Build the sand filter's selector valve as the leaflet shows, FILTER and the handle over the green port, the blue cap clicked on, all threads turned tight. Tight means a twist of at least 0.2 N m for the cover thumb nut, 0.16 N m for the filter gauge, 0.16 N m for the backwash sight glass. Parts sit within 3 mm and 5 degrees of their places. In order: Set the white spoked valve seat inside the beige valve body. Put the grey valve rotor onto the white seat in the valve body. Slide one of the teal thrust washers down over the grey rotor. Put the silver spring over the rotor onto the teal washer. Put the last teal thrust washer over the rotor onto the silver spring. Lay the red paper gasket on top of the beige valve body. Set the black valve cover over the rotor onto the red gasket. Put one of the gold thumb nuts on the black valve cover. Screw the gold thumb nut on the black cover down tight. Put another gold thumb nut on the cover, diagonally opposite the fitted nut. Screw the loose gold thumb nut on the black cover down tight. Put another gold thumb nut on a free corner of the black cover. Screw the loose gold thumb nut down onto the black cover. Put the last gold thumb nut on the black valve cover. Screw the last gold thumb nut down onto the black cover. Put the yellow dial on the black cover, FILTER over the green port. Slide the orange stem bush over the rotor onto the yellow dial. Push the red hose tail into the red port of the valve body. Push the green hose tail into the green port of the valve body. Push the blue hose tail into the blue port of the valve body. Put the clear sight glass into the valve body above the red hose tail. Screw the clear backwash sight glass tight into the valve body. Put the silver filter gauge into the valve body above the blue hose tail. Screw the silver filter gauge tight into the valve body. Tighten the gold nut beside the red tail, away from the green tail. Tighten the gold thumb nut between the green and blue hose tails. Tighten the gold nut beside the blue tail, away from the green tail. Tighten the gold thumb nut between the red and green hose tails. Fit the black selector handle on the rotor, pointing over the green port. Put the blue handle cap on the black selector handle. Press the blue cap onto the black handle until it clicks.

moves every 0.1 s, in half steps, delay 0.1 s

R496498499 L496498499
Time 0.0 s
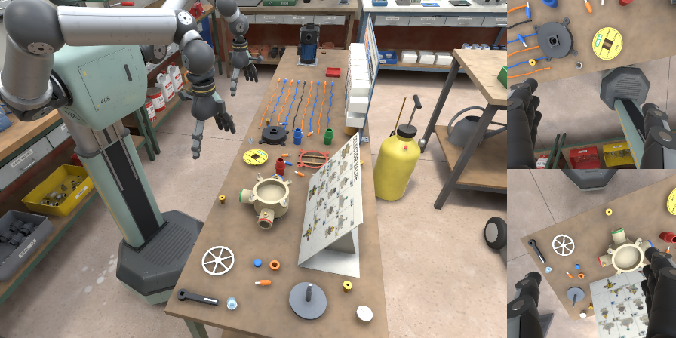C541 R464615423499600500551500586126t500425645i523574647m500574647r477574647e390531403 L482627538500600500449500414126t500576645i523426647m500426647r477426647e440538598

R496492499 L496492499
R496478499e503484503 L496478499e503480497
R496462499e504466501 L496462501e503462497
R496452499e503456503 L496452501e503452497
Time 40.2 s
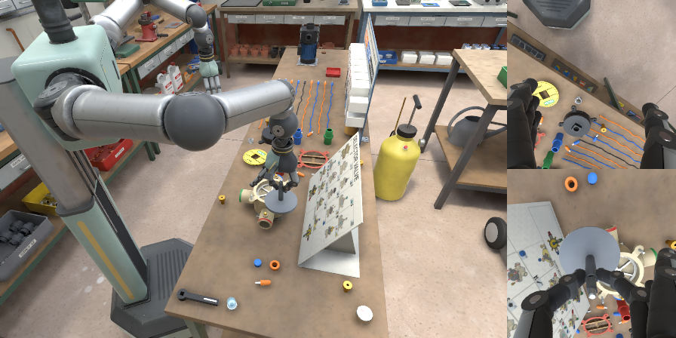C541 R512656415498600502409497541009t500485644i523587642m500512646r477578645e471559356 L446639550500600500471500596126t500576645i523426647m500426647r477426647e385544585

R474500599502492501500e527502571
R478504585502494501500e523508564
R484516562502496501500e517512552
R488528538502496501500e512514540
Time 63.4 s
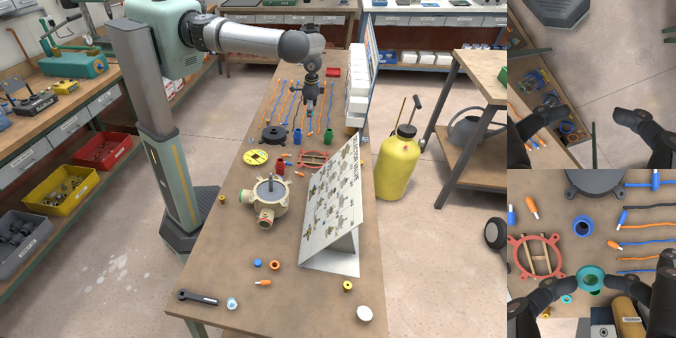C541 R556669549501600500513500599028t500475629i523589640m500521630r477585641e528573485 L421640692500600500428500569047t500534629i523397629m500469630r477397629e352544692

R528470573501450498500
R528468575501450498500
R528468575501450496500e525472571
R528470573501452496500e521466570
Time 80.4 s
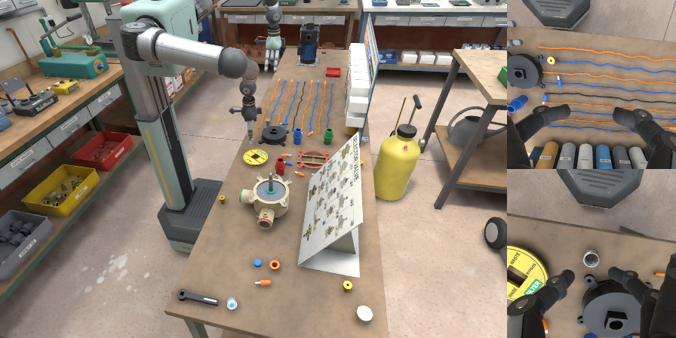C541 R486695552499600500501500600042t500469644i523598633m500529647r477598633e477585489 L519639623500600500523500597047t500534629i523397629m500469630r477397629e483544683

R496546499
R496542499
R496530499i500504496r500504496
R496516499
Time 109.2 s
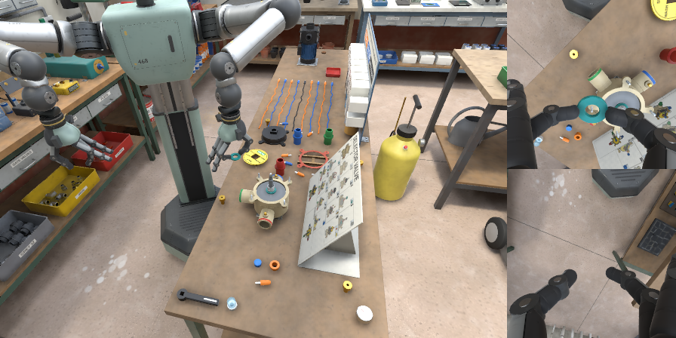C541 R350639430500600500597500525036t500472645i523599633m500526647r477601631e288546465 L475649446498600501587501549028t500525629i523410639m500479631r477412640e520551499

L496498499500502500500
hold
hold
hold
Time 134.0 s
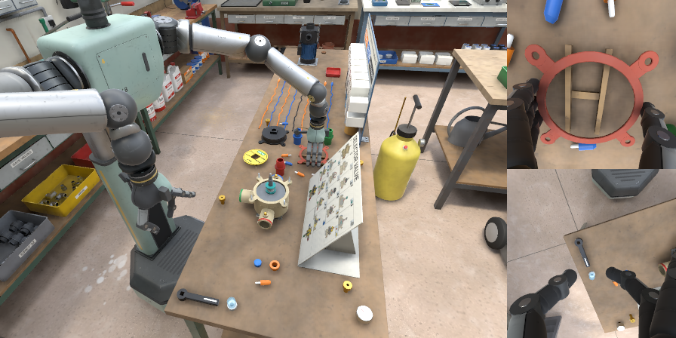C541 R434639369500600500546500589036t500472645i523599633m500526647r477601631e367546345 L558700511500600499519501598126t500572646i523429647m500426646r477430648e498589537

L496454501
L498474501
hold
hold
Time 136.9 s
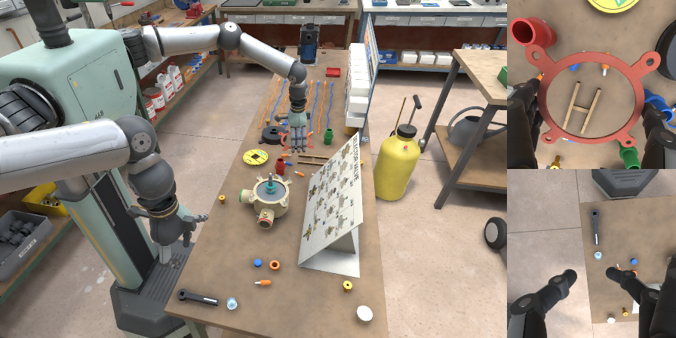C541 R451639344500600501523500597036t500472645i523599633m500526647r477601631e391546307 L536682513500600500494500600126t500573645i523430648m500426646r477430648e472576532

hold
hold
hold
hold
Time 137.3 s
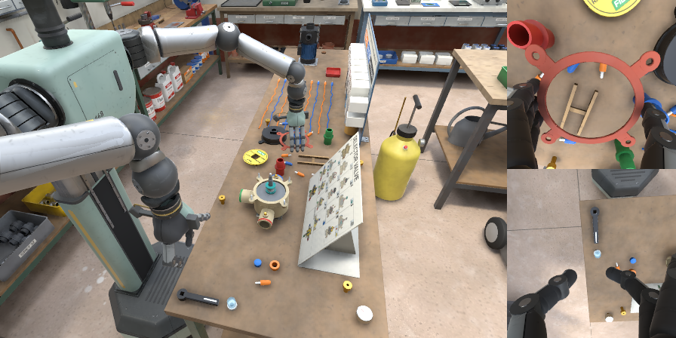C541 R452639346500600500522500598036t500472645i523599633m500526647r477601631e394546305 L535682515500600499493501600126t500572646i523430647m500426646r477430648e470576531

hold
hold
hold
hold
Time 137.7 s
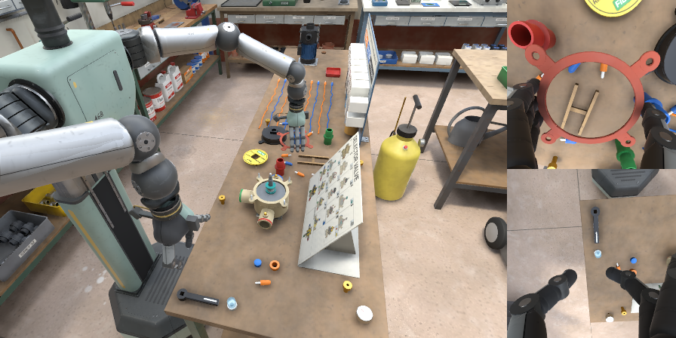C541 R452639344500600500522500597036t500472645i523599633m500526647r477601631e394546305 L535682514500600499493501600126t500572646i523430647m500426646r477430648e470576531

hold
L499490481500502500500
L499480456500506500500
L501470432500508500500
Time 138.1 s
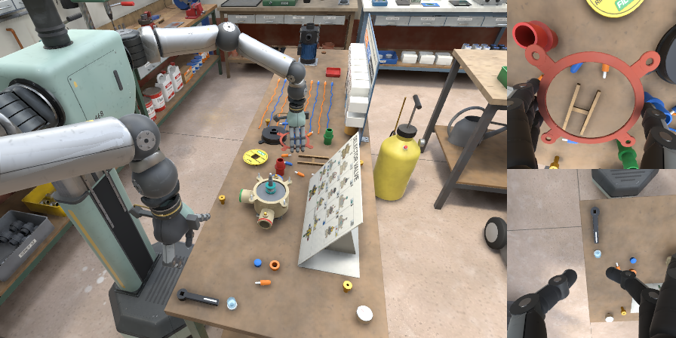C541 R452639345500600500522500597036t500472645i523599633m500526647r477601631e394547305 L536681511500600499495501600126t500572646i523430647m500426646r477430648e470576531

L503466416501508498500
L504460404501510498500
L499458399500512500500
L492456395500512500500
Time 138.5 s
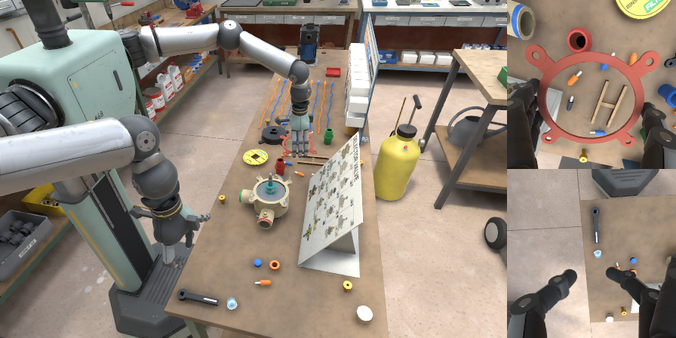C541 R452639345500600500522500597036t500472645i523599633m500526647r477601631e394546305 L537674493500600499502501600126t500572646i523430647m500426646r477430648e473573523

L485456397500512500500e513478441
L470458401500512500500e509472451
L456460408500512500500
L442460413500512500500
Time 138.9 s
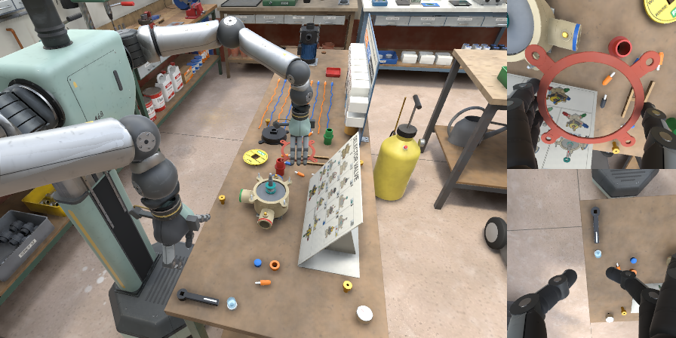C541 R452639345500600500522500598036t500472645i523599633m500526647r477601631e394546305 L533665470500600500511500599126t500572646i523430647m500426646r477430648e475568513

L432462420500512500500
L427462421500512500500e499462473
L425466423500512500500e498460468
L431470431500510500500e498470467
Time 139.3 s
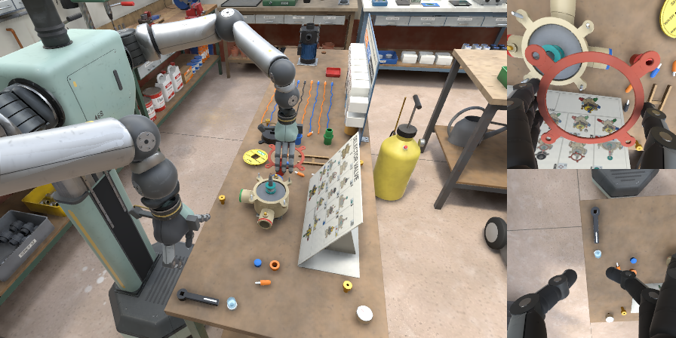C541 R452639345500600500522500597036t500472645i523599633m500526647r477601631e394546305 L518657452501600500520500598126t500572646i523430647m500426646r477430648e476561509

L437478438499510502500e498474467
L450494452499508502500e499482463
L467512469500504500500
L483524485
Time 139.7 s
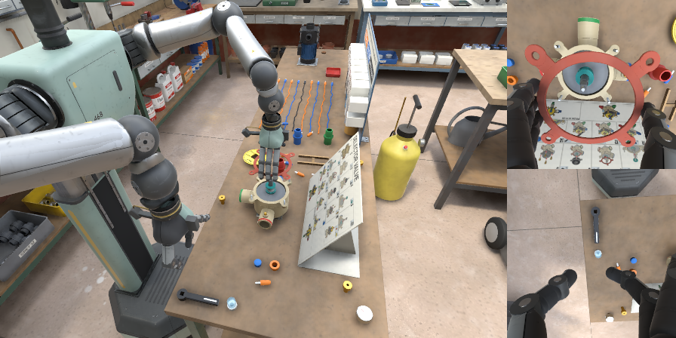C541 R452639344500600500522500597036t500472645i523599633m500526647r477601631e394547305 L507654440501600501526499597126t500572646i523430647m500426646r477430648e475555502

L494530498
L499532504
L499534504t500492502m500504501
L498532501
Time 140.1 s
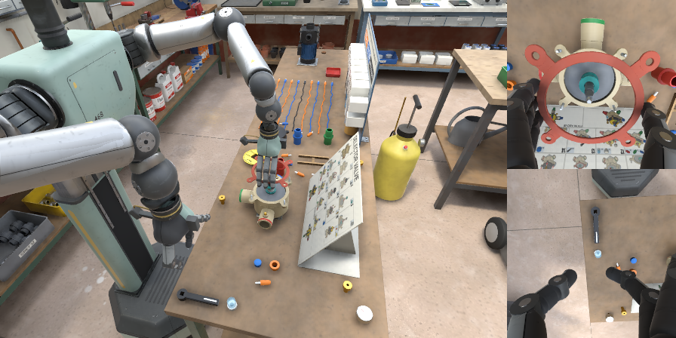C541 R452639345500600500522500597036t500472645i523599633m500526647r477601631e394547305 L506661439501600500526499596126t500572646i523430647m500426646r477430648e476558500

L498534501
L498534501
L499534504
L497534503
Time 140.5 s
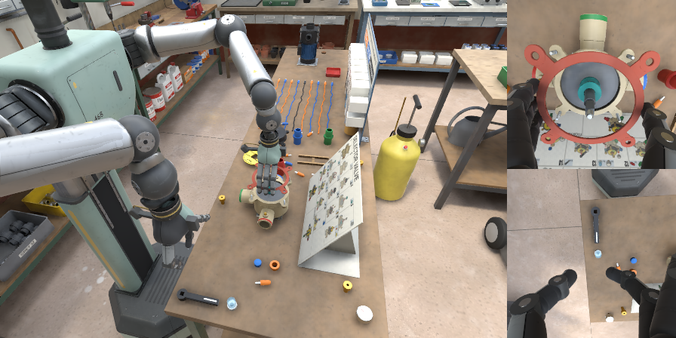C541 R452639345500600500522500597036t500472645i523599633m500526647r477601631e394547305 L505668438501600500526499596126t500572646i523430647m500426646r477430648e477563499

L498530501
L498518501
hold
hold
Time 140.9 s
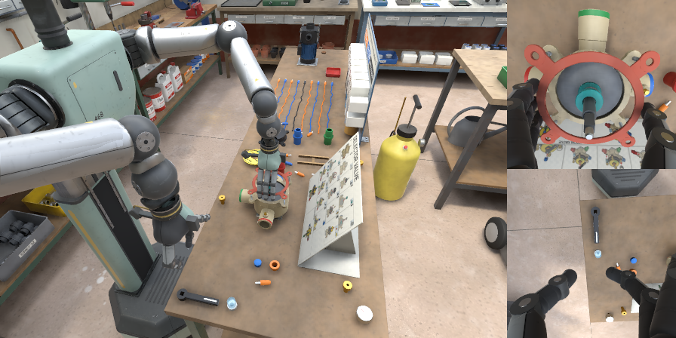C541 R452639345500600500522500597036t500472645i523599633m500526647r477601631e393547305 L505674438501600500526500596126t500572646i523430647m500426646r477430648e477567498

hold
hold
hold
L499498504
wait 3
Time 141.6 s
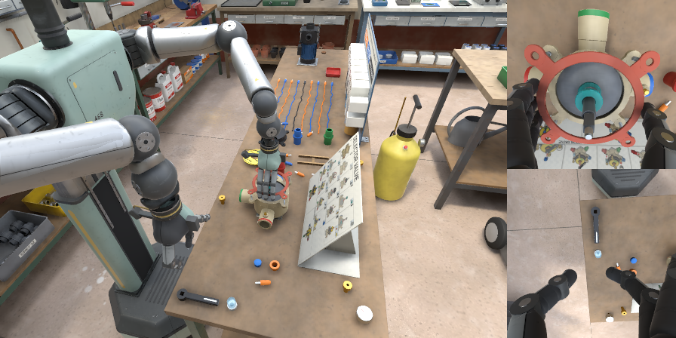C541 R452639345500600500522500597036t500472645i523599633m500526647r477601631e394547305 L505674439501600500526500596126t500572646i523430647m500426646r477430648e477567498

L499510502498500499500
L500520500
L499520502
L499512502
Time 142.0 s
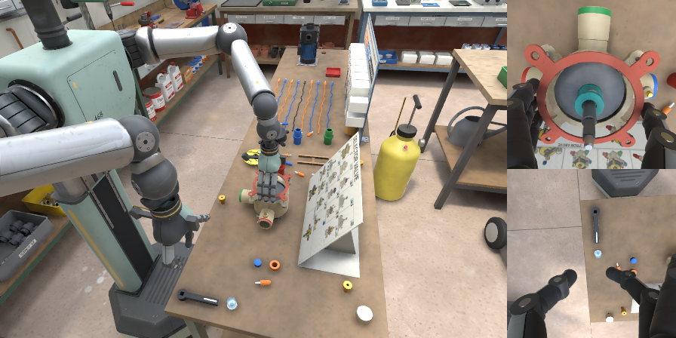C541 R452639345500600500522500597036t500472645i523599633m500526647r477601631e394547305 L506677438501600499526500596126t500572646i523430647m500426646r477430648e477569498

L499508502
L498508501
hold
hold
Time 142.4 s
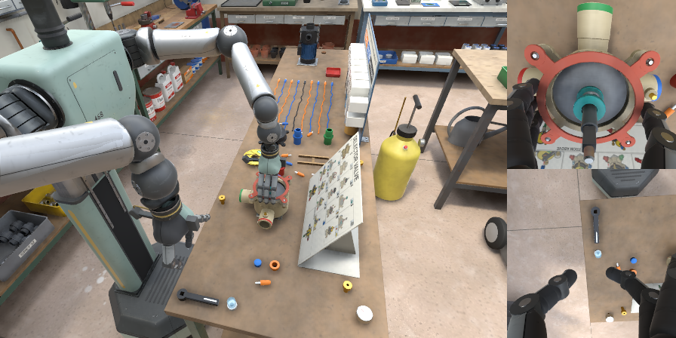C541 R452639345500600500522500597036t500472645i523599633m500526647r477601631e394547305 L506679438501600500526500596126t500572646i523430647m500426646r477430648e477571498

hold
L498510501
L498520501
L497522503
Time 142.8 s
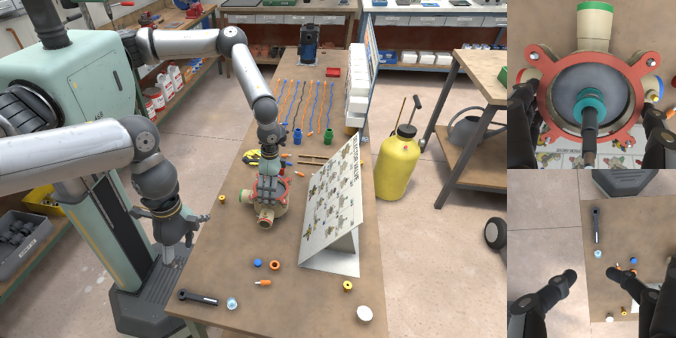C541 R452639345500600500522500597036t500472645i523599633m500526647r477601631e394547305 L506681438501600500526500596126t500572646i523430647m500426646r477430648e477571497

L499514502t500494502r500502500
Lt500498500i500501500m500501500r500501500
L498502501t500501500i500499500m500499500r500499500
hold
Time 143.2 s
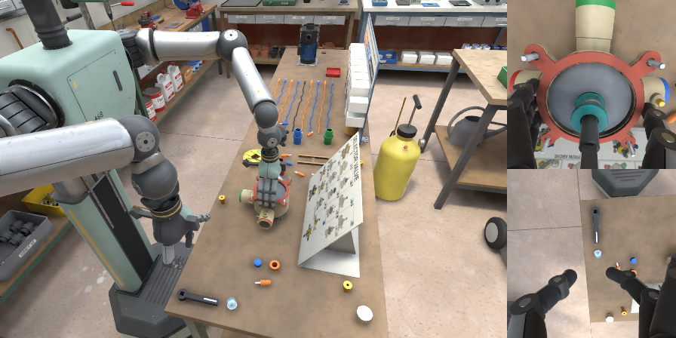C541 R452639345500600500522500597036t500472645i523599633m500526647r477601631e394547305 L506683438501600499526500596126t500573645i523430647m500426646r477430648e477573497

Li500499500m500499500r500499500
Lt500500501i500499500m500499500r500499500
Lt500502500i500497499m500497499r500497499
Lt500507497i500493497m500494497r500493496
Lt500507496m500496497r500493496
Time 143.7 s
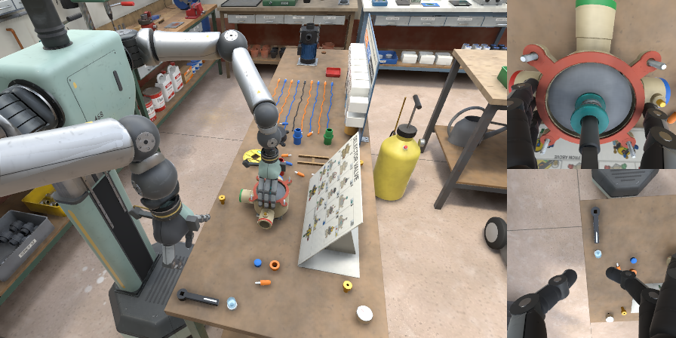C541 R452639345500600500522500597036t500472645i523599633m500526647r477601631e394547305 L506684438501600499526500596126t500576645i523427647m500423645r477427647e477574497

Li500495497m500498498
Lt500503498i500497498
Lr500498499
hold
hold
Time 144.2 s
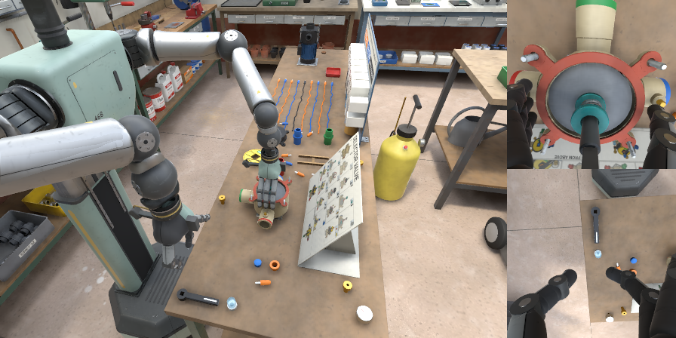C541 R452639345500600500522500597036t500472645i523599633m500526647r477601631e394547305 L506684438501600499526500596126t500582641i523421643m500420643r477421643e477574497

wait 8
L497466503t500495503i500503502m500502502r500502502
L497434503t500492503i500506503m500505503r500506503
L498408506t500489503i500509503m500509504r500509503
L498402516499498502500t500489502i500511502m500511503r500512502
